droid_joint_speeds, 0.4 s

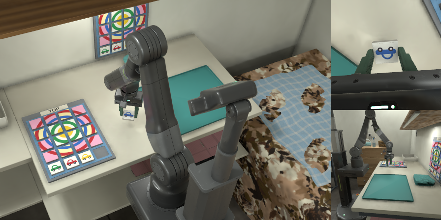R joints -7 33 107 0 40 42, 449 -19 77, 0 0 -100, 58 81 0, 50. Torso joints 419. Base. Camera -678 526 1473, 57 -37 -74, -47 -88 7

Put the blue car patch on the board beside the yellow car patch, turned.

[-0.61, -0.13, 0.27, -0.02, -0.14, -0.20, 0.58, 0.000, 0.000, 0.000, 0.000]
